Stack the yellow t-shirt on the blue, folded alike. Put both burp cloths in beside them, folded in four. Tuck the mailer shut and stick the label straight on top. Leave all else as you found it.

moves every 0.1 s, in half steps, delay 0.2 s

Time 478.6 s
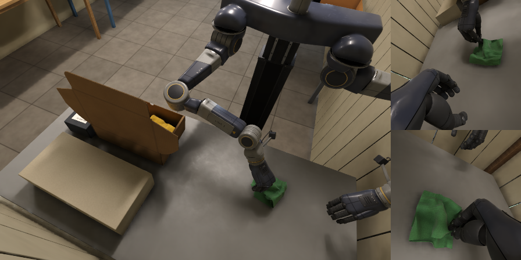C554 R573705328500600501562501421000t513548624i522553626m503546625r487547621l472549609e489644389 L631685300500600500599500514040t515481624i521426626m504426626r488425622l473423609e698620364

R487506488500472500500e498488496
R488506486500472500500e501492496
R488508489499474499500
R491510492499476499500
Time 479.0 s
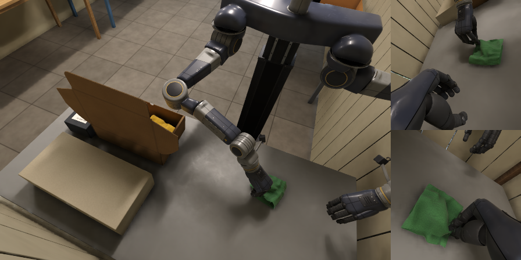C554 R569707324500600500578500438000t512549624i522552626m503546625r487547621l472549609e489642389 L631685300500600500599500514040t515481624i521426626m504426626r488425622l473423609e698620364

R491512495500478500500
R493512496500478500500
hold
hold
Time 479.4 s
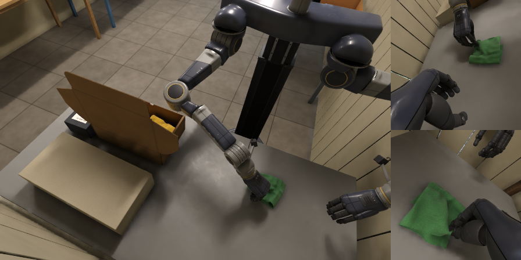C554 R568709323501600500587500450000t512549624i522552626m502546625r487547621l472549609e491645389 L631685300500600500599500514040t515481624i521426626m504426626r488425622l473423609e698620364

R500498503500498500500
hold
hold
R496500502t507533482m503491495
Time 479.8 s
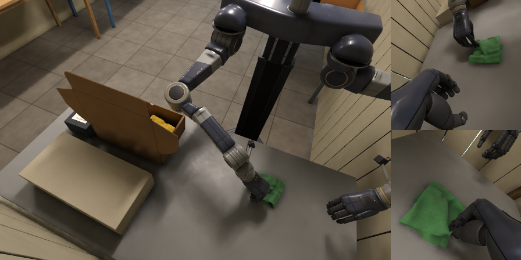C554 R568709323501600500588500452000t512549624i522552626m502546625r487547621l472549609e491645389 L631685300500600500599500514040t515481624i521426626m504426626r488425622l473423609e698620364

R493502502499502501500t506522489i497485493m502496497r500505501l499504501
Rt504497499i499501499m501509500r500511501l499510501
R496500502t504485501i500512500m501515501r500514501l500514500
R493498502t504478501i501513499m501515501r501509499l500515500
R492498503t503475501i499511498m500510500r500508499l501509500
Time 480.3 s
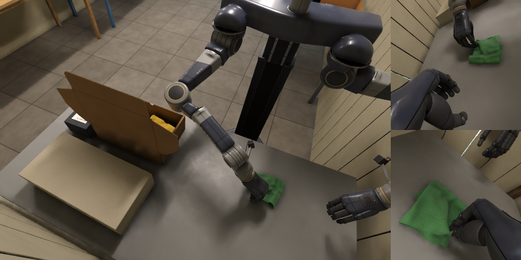C554 R567710322500600500587500452000t513548622i522558626m503554625r487557622l472558610e491645389 L631685300500600500599500514040t515481624i521426626m504426626r488425622l473423609e698620364

R495498503t500489501i500504500m501505500r500506500l501505500
R495498503t500498500
R492498503i500498500
R492500503t500502500
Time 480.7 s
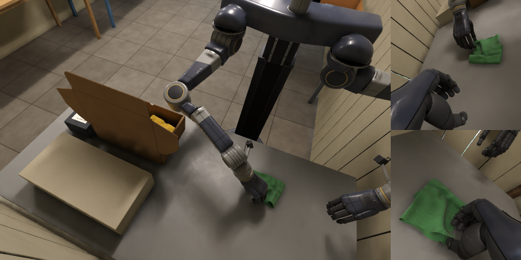C554 R565710322500600500588500452024t515526624i521567626m504565625r487566622l473568610e490646390 L631685300500600500599500514040t515481624i521426626m504426626r488425622l473423609e698620364

Ri500499500
hold
hold
hold
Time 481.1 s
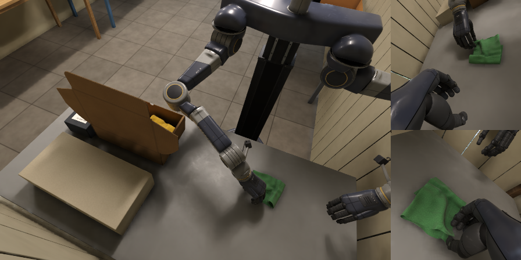C554 R564710323500600500587500452022t515528624i521565626m504565625r487566622l473568610e489646390 L631685300500600500599500514040t515481624i521426626m504426626r488425622l473423609e698620364

R500464503t500499500i500501500m500501500r500501500l500501500e495478493
R503434503e491460489
R517438508
R532454515500502500500
R539460516500504500500
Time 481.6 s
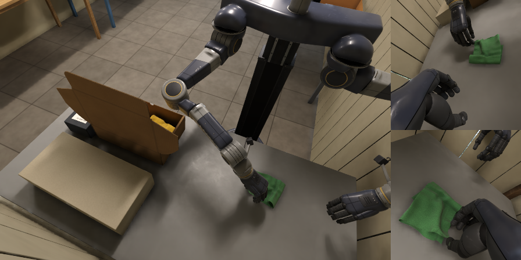C554 R566700323500600500587500451024t515528624i521566626m504566625r487567622l473569610e488640389 L631685300500600500599500514040t515481624i521426626m504426626r488425622l473423609e698620364

R539462516500506500500
R536462516
R535464515500504500500
R520478510e508480488
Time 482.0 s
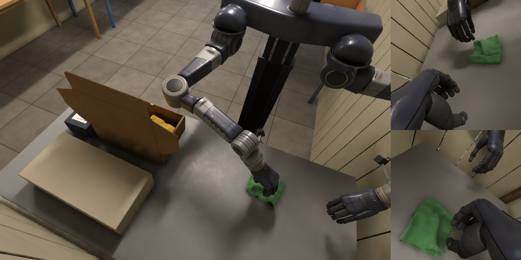C554 R574692326500600500586500449024t515527624i521566626m504566625r487567622l473569610e490635385 L631685300500600500599500514040t515481624i521426626m504426626r488425622l473423609e698620364

hold
hold
hold
R508512515497514497500t500501500i500499500m500499500r500499500l500499500
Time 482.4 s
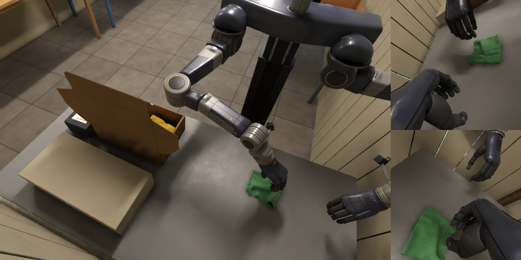C554 R578689327500600500585500448024t515527624i521566626m504566625r487567622l473569610e491632384 L631685300500600500599500514040t515481624i521426626m504426626r488425622l473423609e698620364

R520526529494526495500
R525530535493528493500
R525530535493528493500
R524530533493530493500
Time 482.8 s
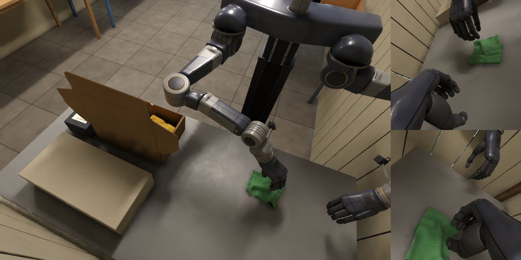C554 R581693331502600497578497437022t515528624i521565626m504565625r487566622l473568610e490634385 L631685300500600500599500514040t515481624i521426626m504426626r488425622l473423609e698620364

R523530531494530492500
R523530531494530492500e519564515
R521528530494528495500
R515526519494516497500
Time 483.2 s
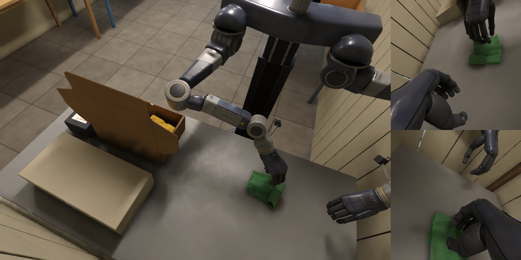C554 R586699338506599491562489422022t515528624i521565626m504565625r487566622l473568610e492646388 L631685300500600500599500514040t515481624i521426626m504426626r488425622l473423609e698620364

R505524507
R499522501
R497522500
R497522500
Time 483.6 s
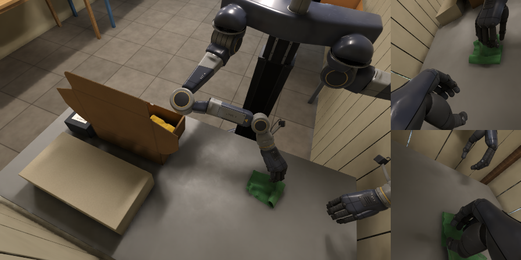C554 R589705340507599488553486417022t515528624i521565626m504565625r487566622l473568610e495654390 L631685300500600500599500514040t515481624i521426626m504426626r488425622l473423609e698620364

R499520501
hold
hold
hold
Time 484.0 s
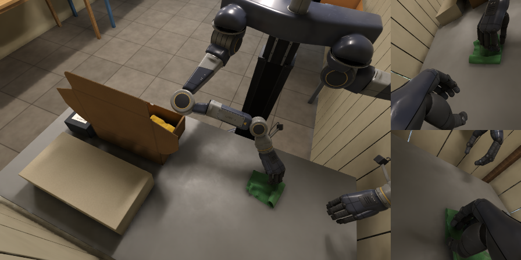C554 R589710340507599488553486417022t515528624i521565626m504565625r487566622l473568610e495656391 L631685300500600500599500514040t515481624i521426626m504426626r488425622l473423609e698620364

hold
R500500503
R500504503
R499508501
R499504501
hold
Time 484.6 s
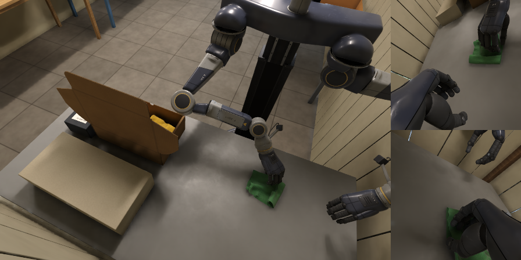C554 R589711340507599488553486417022t515528624i521565626m504565625r487566622l473568610e496657392 L631685300500600500599500514040t515481624i521426626m504426626r488425622l473423609e698620364

hold
R499500501
R499502501
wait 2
Rt499490500i500509500m500509500r500508500l500508500
R500502500501500499500t499479500i500517500m500515500r500515500l500515500
Rt500468499i500523500m500520500r500521500l500519499
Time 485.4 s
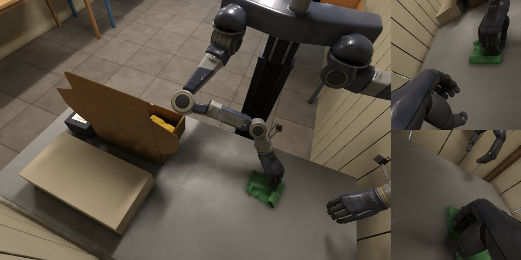C554 R589711340507599488553486417025t515528624i521567626m504568626r487568622l473570610e496657392 L631685300500600500599500514040t515481624i521426626m504426626r488425622l473423609e698620364

R499504501t500468498m500517500r500517500l501513499
R499506501500498500500t500474497
R499506501501496501500t502482497
R499506501501494501500t502490498l500502499
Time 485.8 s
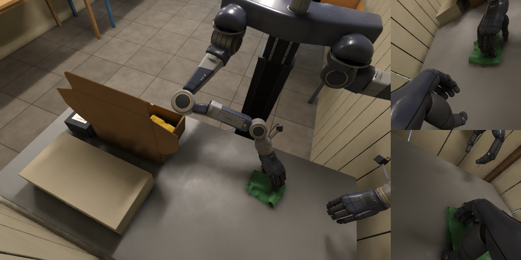C554 R589711339508599489554486417078t515497623i521590626m504589626r487590622l473589609e496656391 L631685300500600500599500514040t515481624i521426626m504426626r488425622l473423609e698620364

R500504500500494500500t502498500l499503499
R501504501500496500500t500501501l499502500
R501502501500496500500t499505501l500499501
R500502500500494500500t499509501l501500500
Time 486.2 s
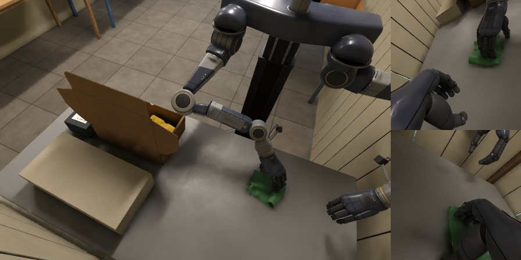C554 R590711339507599490557488419087t517488622i521590626m504591626r487591622l472592608e496654390 L631685300500600500599500514040t515481624i521426626m504426626r488425622l473423609e698620364

R501504499500494500500t499511501l500501500
R501504499500494500500t498511501
R501504499499494501500
R504504498500494500500t498505500
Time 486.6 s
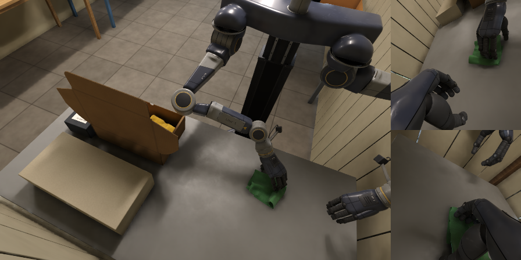C554 R590711339507599492561489421077t516498623i521590626m504591626r487591622l473592608e496651388 L631685300500600500599500514040t515481624i521426626m504426626r488425622l473423609e698620364

R504504498499494499500t498504500
R501502499499494499500
R501502499500494500500t499504500
R501502499500494500500
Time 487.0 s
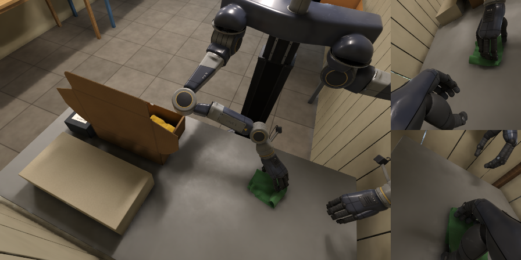C554 R591711338507600493565490425072t515503624i521590626m504591626r487591622l473591608e496649386 L631685300500600500599500514040t515481624i521426626m504426626r488425622l473423609e698620364

R503504500500494500500
R503504500499494501500t499502500
R503502500499494501500
R503502500500494500500t500502501
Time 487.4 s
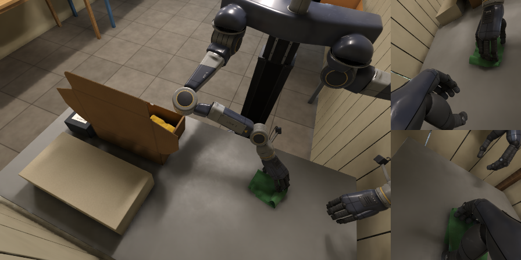C554 R592711338506600494568491427071t514504624i521590626m504591626r487591622l473591608e497647385 L631685300500600500599500514040t515481624i521426626m504426626r488425622l473423609e698620364

hold
R499504501
hold
hold
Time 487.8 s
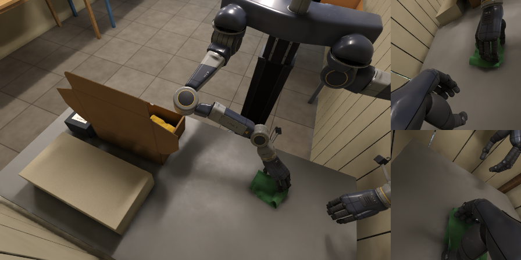C554 R592711338506600494570492429071t514504624i521590626m504591626r487591622l473591608e498646384 L631685300500600500599500514040t515481624i521426626m504426626r488425622l473423609e698620364

hold
R499486501500500500500t501509500i500493500m500492500r500493500l500491501
R499470501t501512500i500489500m500488500r500489500l500488501
R499462501499500501500t500511500i500489500m500488500r500489500l500489500
R497462497500500503500t500510500i500489500m500488500r500488500l500491499
R496464483503494503500t500509500i500489500m500494500r500489500l500497500
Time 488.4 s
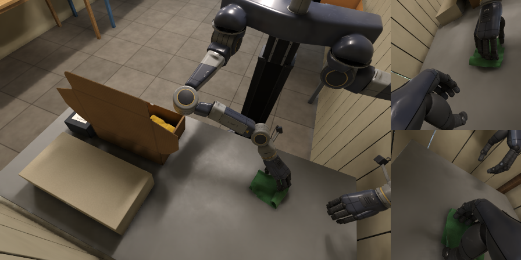C554 R592707337506600495570492429053t515514624i521582626m504581626r487582622l473581610e497643383 L631685300500600500599500514040t515481624i521426626m504426626r488425622l473423609e698620364

R494466468503488503500t500502500i500494500m500494500r500494499l500495500
R492466461502486504500t500503500i500496500m500496500r500497499e510448480
R491466459503486505500t500505499i500495499m500498499r500499500
R491466459504484504500t501518495i499489497m500495498
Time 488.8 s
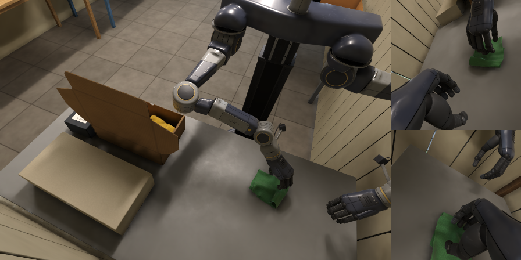C554 R591699331503600497575496434034t515522624i521570626m504571626r487571621l473573609e498633379 L631685300500600500599500514040t515481624i521426626m504426626r488425622l473423609e698620364

R492468464504486504500t500501500i500501500m500499500
R496480480501492501500
R498494496
Rm500501500
